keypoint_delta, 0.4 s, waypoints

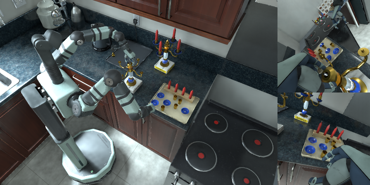R 36 1075 707, -22 91 35, 85 0 53, 32, tips 13 9 104, 12 70 105, 5 37 62, -9 34 55. L -77 968 1033, -5 100 -7, -84 0 55, 22, tips 13 -16 104, 12 -63 105, 6 -38 53, -8 -36 47. Base. Camera 1212, -1 78 62, 100 1 0

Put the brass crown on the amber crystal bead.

R500500500504500503496500498i500500500m500500500r500500500 L500501500495499502503499497t500501500i501500500m500500500r500500500 B500500500
